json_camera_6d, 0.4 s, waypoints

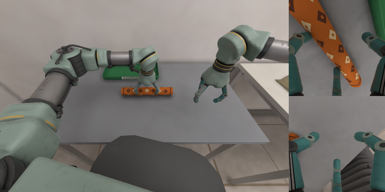R 272 -2 517, 0 65 76, 1 76 -65, 80, tips 0 -48 147, 42 24 147, -41 24 147. L 12 -49 666, 0 44 90, 0 -90 44, 111, tips 0 63 147, 55 -32 147, -55 -32 147. Camera 520, 0 -66 -76
{"right": {"position": [0.272, -0.002, 0.517], "rotation": [1.000, -0.009, 0.002, 0.008, 0.756, -0.654], "gripper": 0.080, "thumb": [0.000, -0.048, 0.147], "index": [0.042, 0.024, 0.147], "middle": [-0.041, 0.024, 0.147]}, "left": {"position": [0.012, -0.049, 0.666], "rotation": [-1.000, 0.000, -0.001, 0.000, -0.899, 0.438], "gripper": 0.111, "thumb": [0.000, 0.063, 0.147], "index": [0.055, -0.032, 0.147], "middle": [-0.055, -0.032, 0.147]}}

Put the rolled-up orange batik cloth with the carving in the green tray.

{"right": {"position": [0.272, -0.002, 0.518], "rotation": [1.000, -0.008, 0.002, 0.008, 0.756, -0.655], "gripper": 0.080, "thumb": [0.000, -0.048, 0.147], "index": [0.042, 0.024, 0.147], "middle": [-0.041, 0.024, 0.147]}, "left": {"position": [0.013, -0.035, 0.680], "rotation": [-1.000, -0.006, 0.002, 0.006, -0.758, 0.652], "gripper": 0.111, "thumb": [0.000, 0.063, 0.147], "index": [0.055, -0.031, 0.147], "middle": [-0.055, -0.032, 0.147]}}
